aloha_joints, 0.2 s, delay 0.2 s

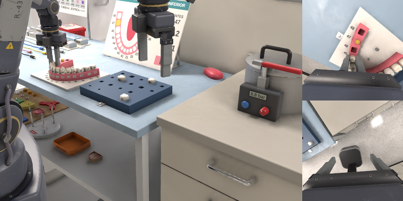R joints -27 20 -10 93 -16 73 30, 443 -139 253, 0 1 -100, -12 -99 -1, 110. L joints 55 39 18 73 -30 60 16, 421 583 55, 0 0 -100, 70 -71 0, 19. Torso joints 516. Base. Camera 35 -781 511, 48 77 -42, 85 -53 -1
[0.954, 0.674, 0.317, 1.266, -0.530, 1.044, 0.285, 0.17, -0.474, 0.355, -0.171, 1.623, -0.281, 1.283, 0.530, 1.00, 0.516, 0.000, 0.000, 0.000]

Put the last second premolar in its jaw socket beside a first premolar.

[0.955, 0.675, 0.315, 1.270, -0.531, 1.039, 0.285, 0.31, -0.475, 0.355, -0.171, 1.622, -0.281, 1.283, 0.530, 1.00, 0.516, 0.000, 0.000, 0.000]
